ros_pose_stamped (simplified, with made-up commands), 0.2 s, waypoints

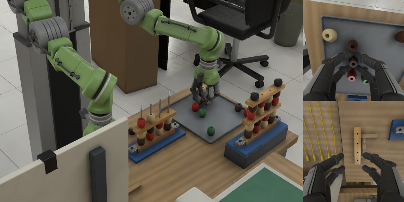R 552 -272 130, 0 0 -100, -1 100 0, 45, tips 18 -30 147, 18 31 146, -18 31 146, -18 -31 146. L 433 288 28, 0 0 -100, 100 10 0, 4, tips 18 10 147, 18 -10 147, -18 -11 147, -18 10 147. Base. Camera 1361 -853 1019, -60 57 -57, 67 74 3
right_pose: {position: {x: 0.5524, y: -0.2718, z: 0.1303}, orientation: {x: 0.004, y: -1.000, z: 0.002, w: 0.001}}
right_gripper: {position: 0.0453}
right_thumb: {thumb_x: 0.0184, thumb_y: -0.0305, thumb_z: 0.1469}
right_index: {index_x: 0.0184, index_y: 0.0309, index_z: 0.1462}
right_middle: {middle_x: -0.0184, middle_y: 0.0308, middle_z: 0.1462}
right_ring: {ring_x: -0.0184, ring_y: -0.0307, ring_z: 0.1461}
left_pose: {position: {x: 0.4326, y: 0.2883, z: 0.0278}, orientation: {x: 0.672, y: 0.740, z: 0.000, w: 0.001}}
left_gripper: {position: 0.0042}
left_thumb: {thumb_x: 0.0179, thumb_y: 0.0100, thumb_z: 0.1467}
left_index: {index_x: 0.0184, index_y: -0.0102, index_z: 0.1470}
left_middle: {middle_x: -0.0184, middle_y: -0.0105, middle_z: 0.1466}
left_ring: {ring_x: -0.0184, ring_y: 0.0104, ring_z: 0.1469}
base: {forward: 0.0000, left: 0.0000, turn_left: 0.000}

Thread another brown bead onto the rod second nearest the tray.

right_pose: {position: {x: 0.5528, y: -0.2722, z: 0.1296}, orientation: {x: 0.004, y: -1.000, z: 0.002, w: 0.001}}
right_gripper: {position: 0.0449}
right_index: {index_x: 0.0184, index_y: 0.0309, index_z: 0.1460}
right_middle: {middle_x: -0.0184, middle_y: 0.0309, middle_z: 0.1461}
right_ring: {ring_x: -0.0184, ring_y: -0.0308, ring_z: 0.1461}
left_pose: {position: {x: 0.4334, y: 0.2855, z: 0.0478}, orientation: {x: 0.676, y: 0.737, z: -0.001, w: 0.002}}
left_gripper: {position: 0.0025}
left_thumb: {thumb_x: 0.0187, thumb_y: 0.0098, thumb_z: 0.1467}
left_index: {index_x: 0.0184, index_y: -0.0097, index_z: 0.1467}
left_middle: {middle_x: -0.0184, middle_y: -0.0091, middle_z: 0.1465}
left_ring: {ring_x: -0.0184, ring_y: 0.0089, ring_z: 0.1461}
base: {forward: -0.0004, left: 0.0002, turn_left: 0.000}
